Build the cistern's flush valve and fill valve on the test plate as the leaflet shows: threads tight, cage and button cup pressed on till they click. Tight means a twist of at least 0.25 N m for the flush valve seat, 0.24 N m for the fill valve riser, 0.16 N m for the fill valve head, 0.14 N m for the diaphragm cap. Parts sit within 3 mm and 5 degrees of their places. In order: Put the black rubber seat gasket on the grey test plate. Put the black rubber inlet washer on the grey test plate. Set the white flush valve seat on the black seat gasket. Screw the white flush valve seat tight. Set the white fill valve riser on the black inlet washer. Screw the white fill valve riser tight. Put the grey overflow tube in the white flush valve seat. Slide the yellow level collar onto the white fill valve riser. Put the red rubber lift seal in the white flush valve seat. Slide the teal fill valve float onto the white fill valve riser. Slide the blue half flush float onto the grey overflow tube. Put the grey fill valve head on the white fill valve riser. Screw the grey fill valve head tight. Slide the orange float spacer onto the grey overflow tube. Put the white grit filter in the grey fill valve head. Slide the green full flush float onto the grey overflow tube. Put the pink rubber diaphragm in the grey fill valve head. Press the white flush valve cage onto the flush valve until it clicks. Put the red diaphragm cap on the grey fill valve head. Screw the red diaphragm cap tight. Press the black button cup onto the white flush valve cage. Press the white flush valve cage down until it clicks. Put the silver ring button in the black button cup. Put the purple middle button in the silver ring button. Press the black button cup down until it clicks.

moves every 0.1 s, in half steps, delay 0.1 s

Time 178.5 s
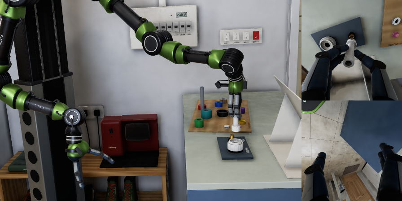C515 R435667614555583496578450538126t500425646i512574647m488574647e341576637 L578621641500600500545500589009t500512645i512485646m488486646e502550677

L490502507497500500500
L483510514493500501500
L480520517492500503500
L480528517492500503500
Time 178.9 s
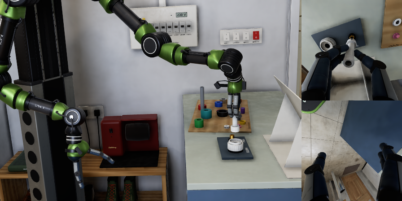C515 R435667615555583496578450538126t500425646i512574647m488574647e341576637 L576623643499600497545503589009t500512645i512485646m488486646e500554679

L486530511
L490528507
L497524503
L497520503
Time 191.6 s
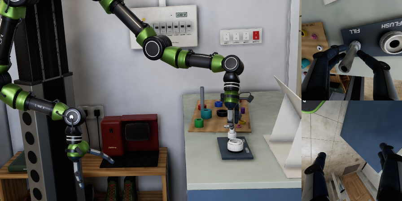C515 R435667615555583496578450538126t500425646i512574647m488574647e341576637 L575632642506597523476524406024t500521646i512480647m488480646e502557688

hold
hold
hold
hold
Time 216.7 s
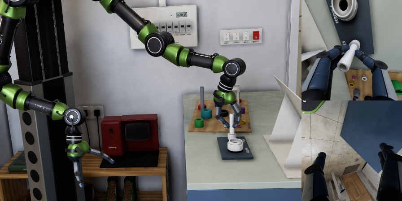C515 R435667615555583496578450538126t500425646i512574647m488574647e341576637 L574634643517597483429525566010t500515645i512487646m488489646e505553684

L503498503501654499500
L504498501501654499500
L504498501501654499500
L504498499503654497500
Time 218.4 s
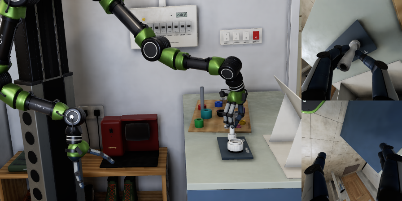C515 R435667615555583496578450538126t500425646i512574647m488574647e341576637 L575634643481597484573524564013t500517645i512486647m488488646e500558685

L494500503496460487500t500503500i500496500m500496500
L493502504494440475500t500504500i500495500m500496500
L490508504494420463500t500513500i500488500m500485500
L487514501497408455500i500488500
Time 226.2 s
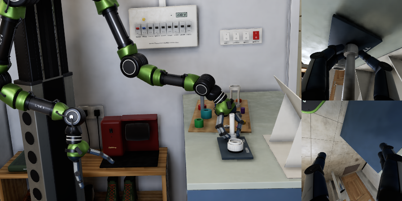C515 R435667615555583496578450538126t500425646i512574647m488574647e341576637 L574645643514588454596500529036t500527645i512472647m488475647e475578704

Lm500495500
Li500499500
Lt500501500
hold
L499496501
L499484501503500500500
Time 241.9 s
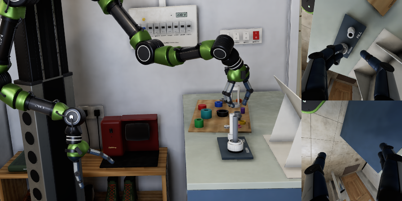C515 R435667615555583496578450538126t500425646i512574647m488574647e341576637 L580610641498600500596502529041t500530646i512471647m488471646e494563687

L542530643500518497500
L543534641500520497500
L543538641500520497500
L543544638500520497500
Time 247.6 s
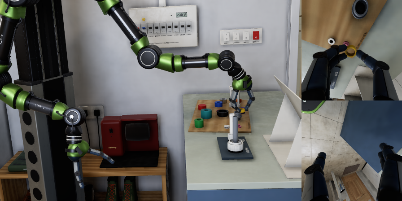C515 R435667615555583496578450538126t500425646i512574647m488574647e341576637 L594628687501600499598499519020t500519645i512480646m488482646e493570707

L460414398501458501500
L459420394501456501500
L459424391501456501500
L457430387500456500500
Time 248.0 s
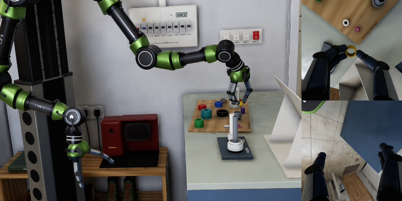C515 R435667615555583496578450538126t500425646i512574647m488574647e341576637 L588615671501600500591499541020t500518645i512480646m488482646e493568699

L454440384500456500500
L454452381500458500500
L453468383499462501500
L460490396499468501500
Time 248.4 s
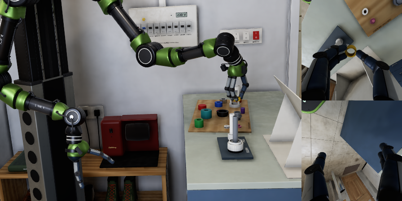C515 R435667615555583496578450538126t500425646i512574647m488574647e341576637 L581607652501600500580499561020t500518645i512480646m488482646e495563688

L466514415500474500500
L477530444500482500500
L486538469500488500500
L493528487
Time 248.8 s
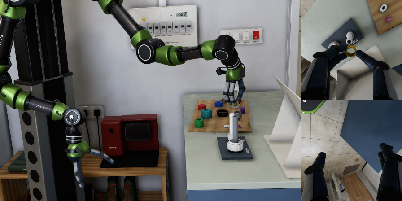C515 R435667614555583496578450538126t500425646i512574647m488574647e341576637 L577611641501600500572499570020t500518645i512480646m488482646e495559681

L494516497499496501500
L496506501
hold
L499500501500500500500
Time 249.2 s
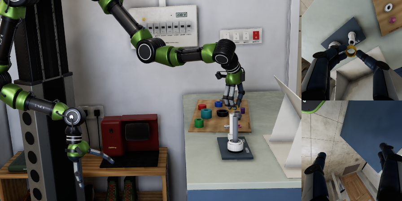C515 R435667615555583496578450538126t500425646i512574647m488574647e341576637 L577613640500600500570500571020t500518645i512480646m488482646e496559681

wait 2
L493506510
L486516517
L485526518
L487530516
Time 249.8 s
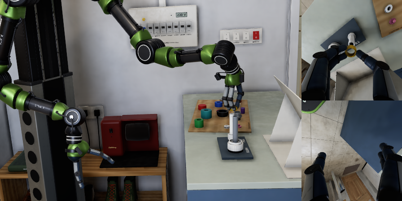C515 R435667615555583496578450538126t500425646i512574647m488574647e341576637 L575616642500600500571500571020t500518645i512480646m488482646e494561682

L493532510
L494534506
L497542503
L499554501
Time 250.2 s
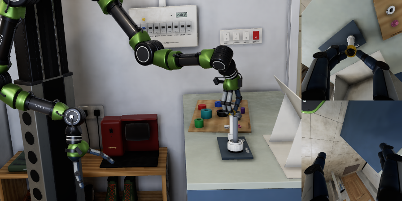C515 R435667615555583496578450538126t500425646i512574647m488574647e341576637 L575621643500600500571500571020t500518645i512480646m488482646e493562683

L499568501
L499574501
L499574501
L497566503500500500500t500493498i500508497
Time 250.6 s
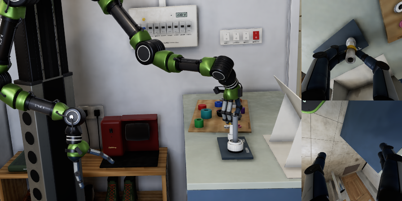C515 R435667615555583496578450538126t500425646i512574647m488574647e341576637 L575632643500600500571500571020t500518645i512480646m488482646e495560682

L497550503
L499536501
L499522501
hold
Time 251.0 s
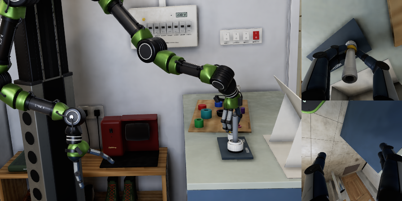C515 R435667615555583496578450538126t500425646i512574647m488574647e341576637 L575639643500600500571500571020t500519645i512480646m488482646e497558680

hold
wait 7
L497498503t500496499i500505499m500503500
Lt500507503i500493503m500488505
Lt500529506i500472506m500475506
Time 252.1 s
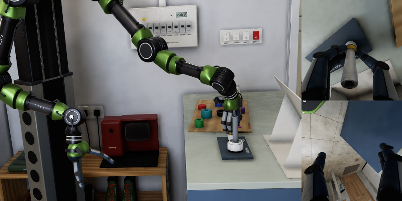C515 R435667615555583496578450538126t500425646i512574647m488574647e341576637 L575640643500600500571500571023t500520646i512479647m488480647e497558680

Lt500549502i500455502m500457503
Lt500546498i500462500m500456497
Lt500532495i500473496m500470496
Lt500515496i500483496m500482495
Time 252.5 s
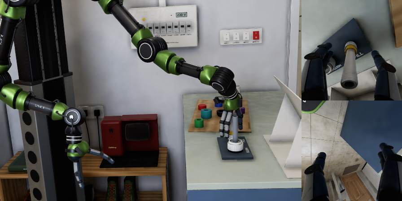C515 R435667615555583496578450538126t500425646i512574647m488574647e341576637 L575640643500600500571500571116t500569648i512437650m488434649e497558681

L499498501
Li500494498m500495498
L499488501t500492499i500507499m500507499
L499472501t500488500i500511500m500511500
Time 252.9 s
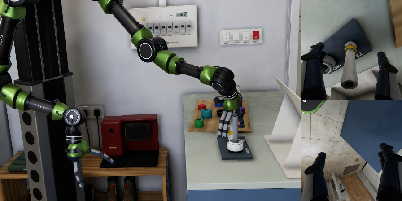C515 R435667615555583496578450538126t500425646i512574647m488574647e341576637 L575639643500600500571500571126t500574646i512428647m488428647e497558681

L499446501i500511499m500511499
L499418501t500490499i500510499m500511499
L499400504t500490499i500510499m500511499
L499396507t500490499i500512500m500513500
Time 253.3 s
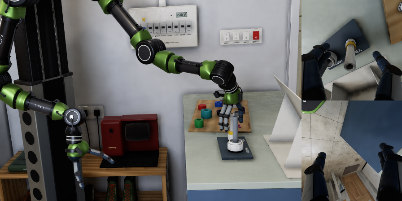C515 R435667615555583496578450538126t500425646i512574647m488574647e341576637 L575629643500600500571500571098t500559646i512443646m488444646e494561682

L497408525t500489500i500512500m500513499
L499424555501504501500t500488497i500513496m500513494
L502442589501506501500t500487494i500512492m500513490
L505460617500508500500t500487488i500513485m500512486
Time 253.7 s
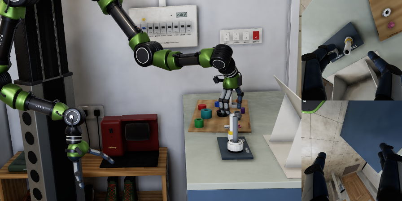C515 R435667614555583496578450538126t500425646i512574647m488574647e341576637 L575616649500600500572500570067t500544643i512459643m488461641e492565687

L508476637500510500500t500491490i500505493m500505493
L506488647500510500500i500504493m500503494
L506498650500512500500t500499499i500500499m500500499
L506504650500512500500t500495499i500505498m500505498
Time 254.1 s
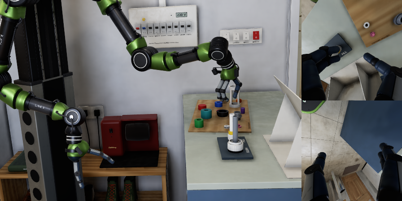C515 R435667615555583496578450538126t500425646i512574647m488574647e341576637 L577613674500600500576500565051t500536634i512467633m488467632e487571698

L506508650501512499500t500498497i500501498m500500499
L506512650501512499500t500494498i500504499m500504499
L506516650501514499500t500490496i500507498m500507498
L508518648501514499500t500501498i500499499m500498500
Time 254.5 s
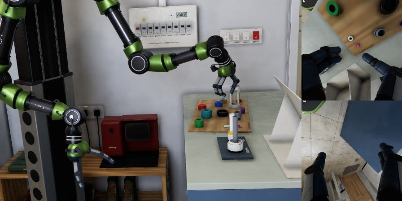C515 R435667615555583496578450538126t500425646i512574647m488574647e341576637 L578615694500600500580500560041t500530631i512470632m488471631e483576709

L508520648501514499500t500504499
L506522647500512500500m500495501
L506528647500512500500
L506532647500512500500
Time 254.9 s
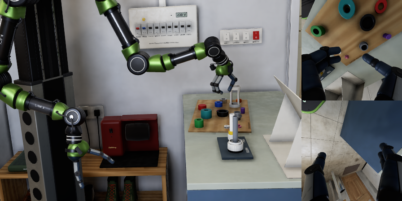C515 R435667615555583496578450538126t500425646i512574647m488574647e341576637 L580619718500600500584500554048t500533630i512468631m488468631e480578717

L506536644501512499500
L506542641501512499500
L506552633501510499500
L505562617501510499500
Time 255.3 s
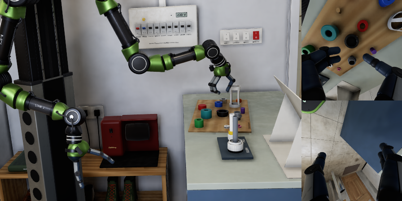C515 R435667615555583496578450538126t500425646i512574647m488574647e341576637 L581627742499600500588501548048t500533630i512468631m488468631e480577724

L502566589
L502564555501506499500
L499550527
hold
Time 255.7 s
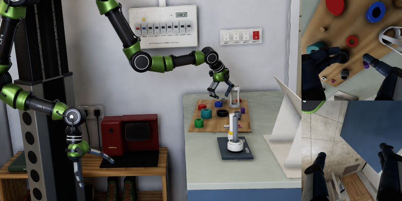C515 R435667615555583496578450538126t500425646i512574647m488574647e341576637 L582637751499600500589500546048t500533630i512468631m488468631e482577727

hold
hold
hold
hold
hold
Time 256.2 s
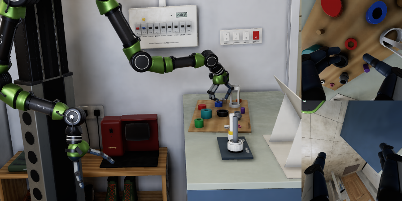C515 R435667615555583496578450538126t500425646i512574647m488574647e341576637 L582638751500600500589500545048t500533630i512468631m488468631e482577728

hold
L496498499
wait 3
L497508500
L497522500499500501500
L496538499
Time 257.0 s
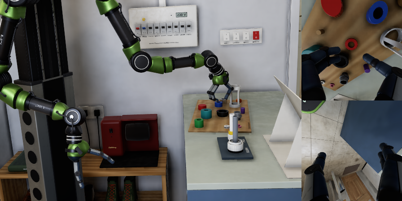C515 R435667615555583496578450538126t500425646i512574647m488574647e341576637 L582640751499600500589501545048t500533630i512468631m488468631e481577727

L497548500497500503500
L497556500
L497556500
L497550500
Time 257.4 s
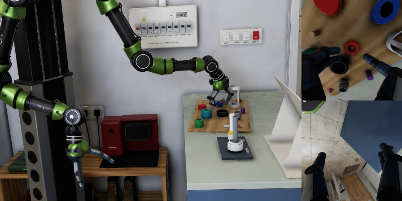C515 R435667615555583496578450538126t500425646i512574647m488574647e341576637 L582648751498600499589502545048t500533630i512468631m488468631e483576728

L497540500
L497526500
hold
hold
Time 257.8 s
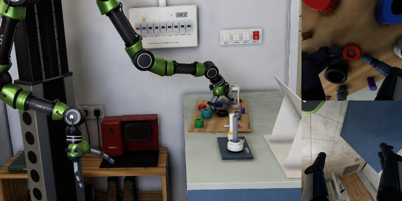C515 R435667615555583496578450538126t500425646i512574647m488574647e341576637 L582653751498600499589502545048t500533630i512468631m488468631e485575728

hold
hold
Lt500495500i500505500m500504500
hold
hold
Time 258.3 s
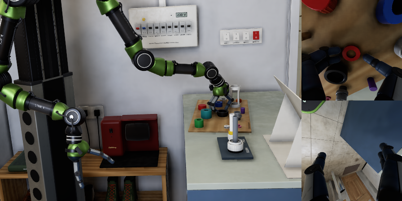C515 R435667615555583496578450538126t500425646i512574647m488574647e341576637 L582653751499600499589502545045t500532630i512470631m488469631e485575728

Lt500495500i500505500m500506500
Lt500495500i500505500m500506500
Lt500495500i500505500
Lt500495500i500505500m500506500
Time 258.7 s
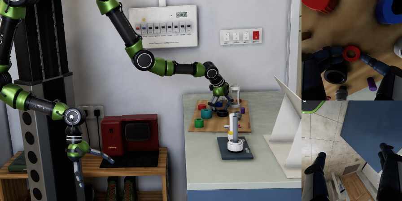C515 R435667615555583496578450538126t500425646i512574647m488574647e341576637 L582653751499600499589502545034t500526630i512475631m488476631e485575728

Lt500499499i500501499m500501499
Lt500497498i500502498m500502498
Lt500496498i500503498m500503498
hold
L497496500
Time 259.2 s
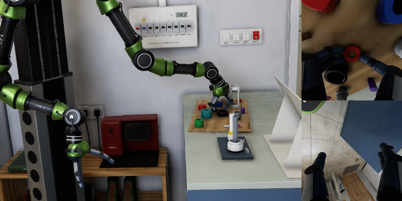C515 R435667615555583496578450538126t500425646i512574647m488574647e341576637 L582653751498600499589502545032t500525629i512475630m488476631e485575728

L497494500
hold
L497492500
L497494500
